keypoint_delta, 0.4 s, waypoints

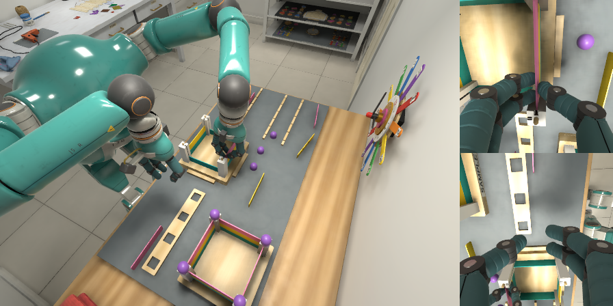R -167 478 311, 0 100 0, -89 0 45, 22, tips 0 -20 146, 12 19 146, -12 19 146. L -21 549 427, -9 99 6, 85 11 -51, 0, tips 0 9 145, 12 -7 147, -12 -5 147. Camera 651, -2 79 61, 100 3 0

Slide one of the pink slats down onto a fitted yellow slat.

R500500500504500498496500502t500500500i500500500m500500500 L500500500515501491485497509t500510500i500490500m500487500
